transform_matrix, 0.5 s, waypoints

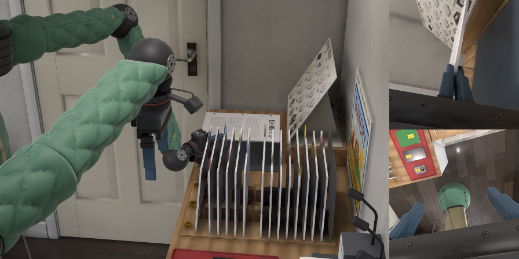R 625 -146 488, 0 0 -100, 0 -100 0, 110. L 663 671 106, 64 77 0, 0 0 -100, 4. Base. Camera 869 -1155 1081, -14 88 -46, 99 15 -2
right matrix: 1.000 -0.001 -0.002 0.625 -0.001 -1.000 -0.003 -0.146 -0.002 0.003 -1.000 0.488; gripper: 0.110
left matrix: 0.768 -0.002 0.641 0.663 -0.641 0.000 0.768 0.671 -0.002 -1.000 -0.002 0.106; gripper: 0.004
base: 0.000 0.000 0.000

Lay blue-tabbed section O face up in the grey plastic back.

right matrix: 1.000 -0.001 -0.002 0.625 -0.001 -1.000 -0.002 -0.146 -0.002 0.002 -1.000 0.488
left matrix: 0.757 0.008 0.654 0.663 -0.654 -0.009 0.757 0.671 0.012 -1.000 -0.002 0.099; gripper: 0.000
